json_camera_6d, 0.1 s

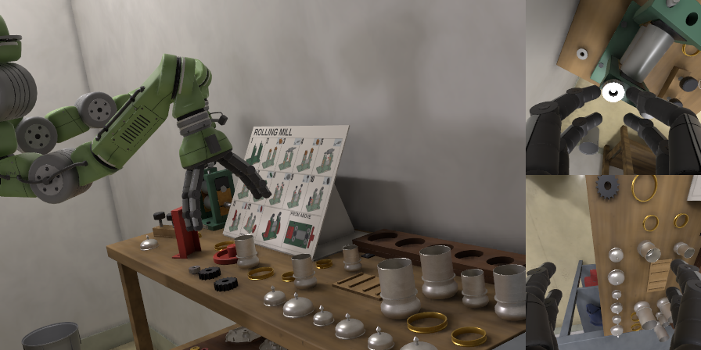R -63 59 1230, 37 93 10, 81 -37 45, 126, tips 18 -74 147, 18 74 147, -18 74 147, -18 -74 147. L -172 -40 1979, 8 97 21, -49 22 -84, 28, tips 18 21 146, 18 -22 146, -18 -21 146, -18 21 147. Base. Camera 430, -17 -97 -16
{"right": {"position": [-0.063, 0.059, 1.230], "rotation": [-0.457, 0.087, 0.885, 0.810, -0.370, 0.455], "gripper": 0.126, "thumb": [0.018, -0.074, 0.147], "index": [0.018, 0.074, 0.147], "middle": [-0.018, 0.074, 0.147], "ring": [-0.018, -0.074, 0.147]}, "left": {"position": [-0.172, -0.040, 1.979], "rotation": [0.870, 0.036, -0.491, -0.486, 0.225, -0.844], "gripper": 0.028, "thumb": [0.018, 0.021, 0.146], "index": [0.018, -0.022, 0.146], "middle": [-0.018, -0.021, 0.146], "ring": [-0.018, 0.021, 0.147]}, "base": [0.000, 0.000, 0.000]}

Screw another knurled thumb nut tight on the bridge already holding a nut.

{"right": {"position": [-0.064, 0.059, 1.230], "rotation": [-0.458, 0.086, 0.885, 0.810, -0.369, 0.455], "gripper": 0.126, "thumb": [0.018, -0.074, 0.147], "index": [0.018, 0.074, 0.147], "middle": [-0.018, 0.074, 0.147], "ring": [-0.018, -0.074, 0.147]}, "left": {"position": [-0.172, -0.038, 1.980], "rotation": [0.870, 0.036, -0.492, -0.487, 0.225, -0.844], "gripper": 0.021, "thumb": [0.018, 0.017, 0.146], "index": [0.018, -0.018, 0.146], "middle": [-0.018, -0.017, 0.146], "ring": [-0.018, 0.016, 0.147]}, "base": [0.000, 0.000, 0.000]}
